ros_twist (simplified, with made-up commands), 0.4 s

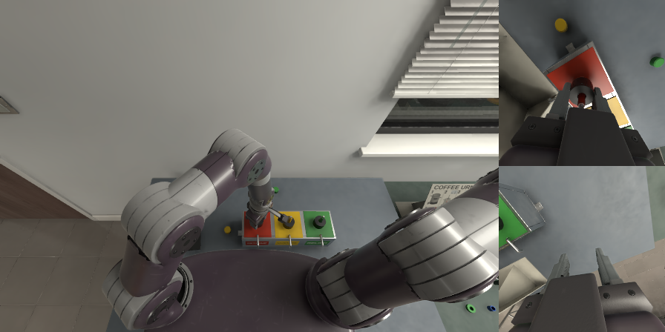R 178 -439 984, 1 -1 -100, -28 -96 0, 52. L 318 -35 933, -1 1 -100, 76 -65 -1, 42. Base. Head 0 55. Camera 14 -3 1737, 57 0 -82, 0 -100 0

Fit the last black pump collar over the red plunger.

right_twist: {linear: {x: -0.001, y: -0.001, z: 0.000}, angular: {x: 0.00, y: 0.00, z: 0.00}}
right_gripper: {position: 0.052}
left_twist: {linear: {x: -0.002, y: 0.001, z: -0.004}, angular: {x: 0.00, y: 0.00, z: 0.00}}
left_gripper: {position: 0.037}
cmd_vel: {linear: {x: 0.000, y: 0.000}, angular: {z: 0.000}}
head: {pan: 0.00, tilt: 0.00}
